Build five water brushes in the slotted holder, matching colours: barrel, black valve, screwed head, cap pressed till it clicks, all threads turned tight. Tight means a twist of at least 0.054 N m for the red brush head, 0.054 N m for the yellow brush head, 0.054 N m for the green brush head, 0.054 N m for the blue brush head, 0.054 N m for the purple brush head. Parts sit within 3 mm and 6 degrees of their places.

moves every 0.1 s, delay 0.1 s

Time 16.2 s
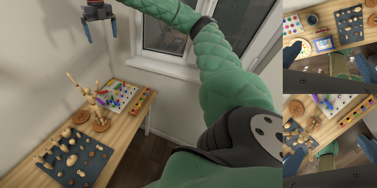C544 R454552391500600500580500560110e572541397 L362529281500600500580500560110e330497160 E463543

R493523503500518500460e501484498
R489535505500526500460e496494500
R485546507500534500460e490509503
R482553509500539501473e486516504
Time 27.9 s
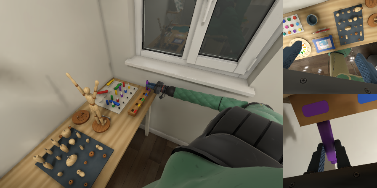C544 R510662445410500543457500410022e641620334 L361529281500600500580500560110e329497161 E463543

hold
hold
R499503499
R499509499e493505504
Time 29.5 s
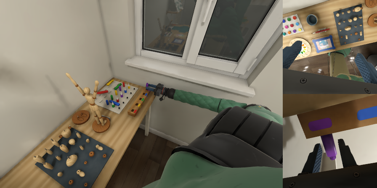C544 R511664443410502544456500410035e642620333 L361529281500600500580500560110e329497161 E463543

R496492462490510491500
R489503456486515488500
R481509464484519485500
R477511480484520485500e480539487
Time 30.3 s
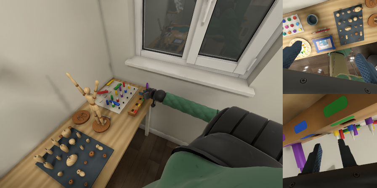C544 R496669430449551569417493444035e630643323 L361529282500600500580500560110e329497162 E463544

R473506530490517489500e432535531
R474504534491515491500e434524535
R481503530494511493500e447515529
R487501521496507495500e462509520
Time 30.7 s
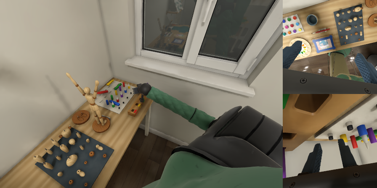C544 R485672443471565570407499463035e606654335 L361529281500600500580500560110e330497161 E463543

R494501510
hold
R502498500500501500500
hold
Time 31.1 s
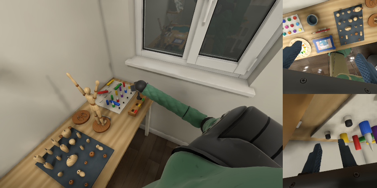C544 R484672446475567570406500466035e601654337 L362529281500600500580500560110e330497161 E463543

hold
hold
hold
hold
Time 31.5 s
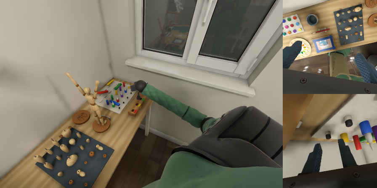C544 R484673446475567570406500466035e601655337 L361529281500600500580500560110e330497161 E463543

R502499500
hold
R502499500
hold
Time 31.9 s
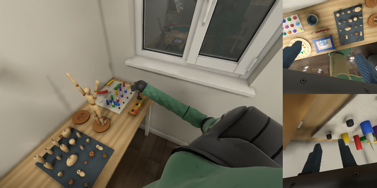C544 R484673446475567570406500466035e601654337 L361529281500600500580500560110e330497161 E463543

R501499499
R500499499500500500491
R499502503
R498506508
R497509511
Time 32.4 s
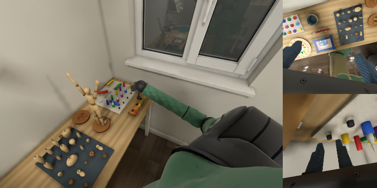C544 R484674448475567570406500466026e600655338 L361529281500600500580500560110e330497161 E463543

R496510510
R497507507
R499503504
hold
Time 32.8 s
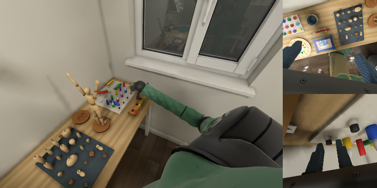C544 R482678451475567570406500466026e598655339 L361529281500600500580500560110e330497161 E463543

hold
R501498499500500500475
hold
hold
hold
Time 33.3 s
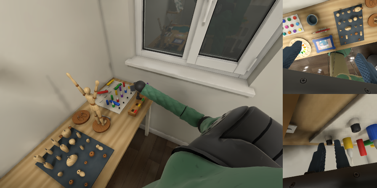C544 R483678451475567570406500466011e598655339 L361529281500600500580500560110e330497161 E463543

hold
hold
R501493500
R502486499e495500504
R506473499500504500500e494500504
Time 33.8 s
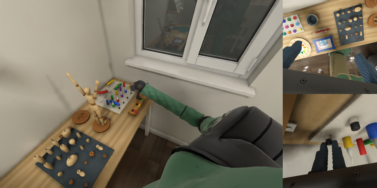C544 R483675451475567570406500466011e598654340 L361529281500600500580500560110e330497161 E463543

R513464497499510500500e493500505
R525455496499520500500e489501505
R535452495499527499500e485504505
R536455495500527499500e483505505
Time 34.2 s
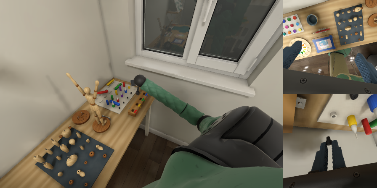C544 R492659450492568573401500490011e596655341 L361529281500600500580500560110e330497161 E463543

R532460495501524500500e483504507
R523470496501518500500e486502506
R515481497501512500500
R509490499
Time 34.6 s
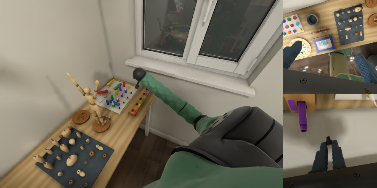C544 R502646449511567573401499516011e592656342 L361529281500600500580500560110e330497161 E463543

hold
hold
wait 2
R509503497
R517506494500501499500
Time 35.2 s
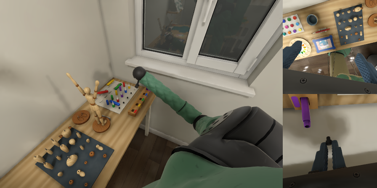C544 R502646449513567573402500517011e593655342 L361529281500600500580500560110e330497161 E463543

R522508493
R521508493500500500500
R515509495
R509508497
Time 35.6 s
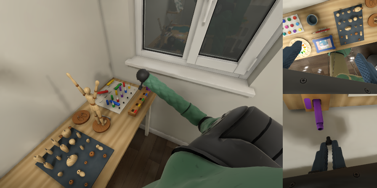C544 R510650446513567573402500518011e601655337 L361529281500600500580500560110e330497161 E463543

R503506499e497504497
R501504500
R500503499
R501502499
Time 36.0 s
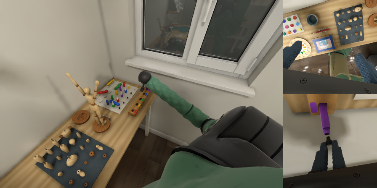C544 R512653446513567573402500518011e601656336 L361529281500600500580500560110e330497161 E463543

hold
hold
hold
hold
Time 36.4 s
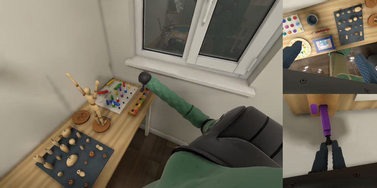C544 R512653446513567573402500518011e601656335 L361529281500600500580500560110e330497161 E463543

hold
hold
hold
R500498499
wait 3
R501500499
R501502499
R501502499
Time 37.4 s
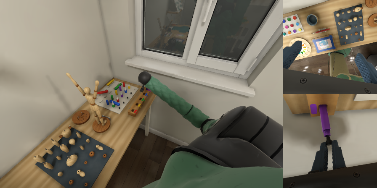C544 R512654446513567573402500518011e602656335 L361529281500600500580500560110e330497161 E463543

R501502499
hold
hold
hold
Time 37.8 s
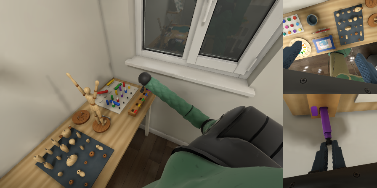C544 R512655446513567573402500518011e602656335 L361529281500600500580500560110e330497161 E463543

R501500499
R501502499
R501503499
R500502499500500500514
hold
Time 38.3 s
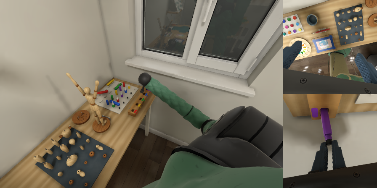C544 R512656446513567573402500518011e602656335 L361529281500600500580500560110e330497161 E463543

hold
R501499500
R501498499
R500494495
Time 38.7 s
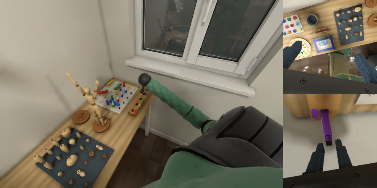C544 R512656446513567573402500518025e602656334 L361529281500600500580500560110e330497161 E463543

R498490489
R491488482500498500500
R482489476500495500509e492505499
R466499474499490500500e487508499
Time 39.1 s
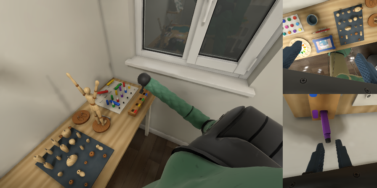C544 R508652440511567573401500515025e602657334 L361529281500600500580500560110e329497161 E463543

R452512474499486500500e482510500
R444519475499484500500e480510501
R443520475499483501500e480509500
R444519476500482501500e480508500
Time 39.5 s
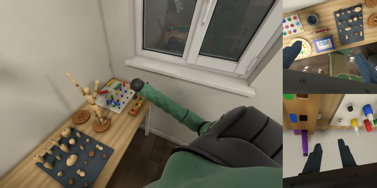C544 R487659429496568573400501494034e596660333 L361529281500600500580500560110e330497161 E463544

R444519476500482501500e480509500
R450518477501484500500e480508501
R457514480501487501500e483506502
R469510486501490501500e487505501
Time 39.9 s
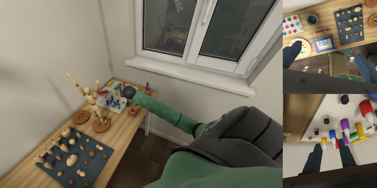C544 R466666420480567571404501472034e589663333 L361529281500600500580500560110e330497161 E463543

R482505492500494501500
R493502496500497500500
hold
hold
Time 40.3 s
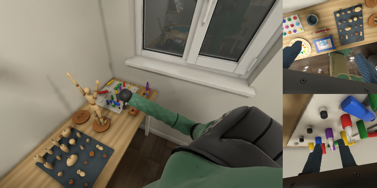C544 R461668418476567570406501467034e587664333 L361529281500600500580500560110e330497161 E463543

hold
hold
hold
R502500500
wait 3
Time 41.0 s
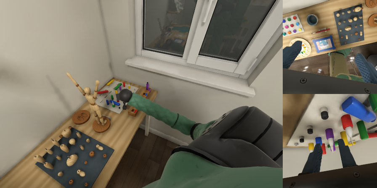C544 R461668418476567570406501466034e587664333 L361529281500600500580500560110e330497161 E463543

R500503505
R498509511
R495517519
R492521523
R493518521500500501500
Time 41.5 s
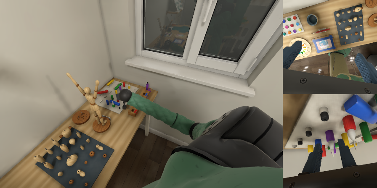C544 R459674424476567570406501467034e584664335 L361529281500600500580500560110e330497161 E463543

R496512515e488503502
R499507507
R500503503
hold
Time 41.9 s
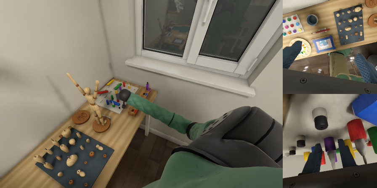C544 R457679429475567570406500467034e582664335 L361529281500600500580500560110e330497161 E463543

hold
R501499500500500500467
hold
hold
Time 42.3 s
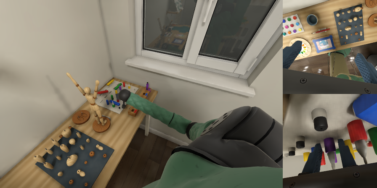C544 R457679430475567570406500466021e582664335 L361529281500600500580500560110e330497161 E463543

hold
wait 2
R502493500
R502487500
R507477502500501500500
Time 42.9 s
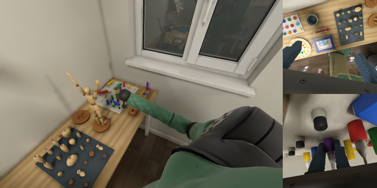C544 R457677430475567570406500467019e582664336 L361529281500600500580500560110e330497161 E463543

R515471505500502500500
R530467511500505500500e511491508
R542468515500507500500e517490506
R549469518500509500500e520488505
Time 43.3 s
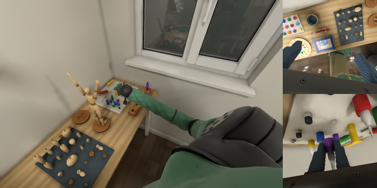C544 R466666433479567571404500471019e588660339 L361529281500600500580500560110e330497161 E463543

R550469518500509500500e521486506
R551468518500509500500e521485506
R549469518500509500500e520485507
R544472516500508500500e517486506
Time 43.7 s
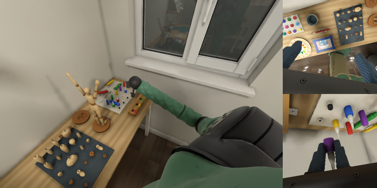C544 R485654440487567573401500483019e598654341 L361529281500600500580500560110e330497161 E463543

R537477513500507500500e513489505
R526482509e508492504
R516488505500503500500
R508494502
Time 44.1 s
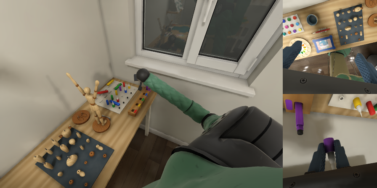C544 R498645445493567574400500491019e604650342 L361529281500600500580500560110e330497161 E463543

hold
hold
hold
hold
hold
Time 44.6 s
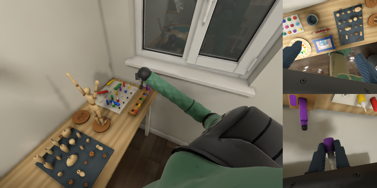C544 R500645446494567574400500492019e604650342 L361529281500600500580500560110e330497161 E463543

R500498498
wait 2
R500499499
hold
R502499500
R511502500
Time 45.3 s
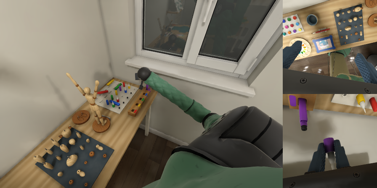C544 R499645445494567574400500492019e604650342 L361529281500600500580500560110e330497161 E463543

R521506501
R527508501501500500500
R526508501e517497490
R519509500e510500492
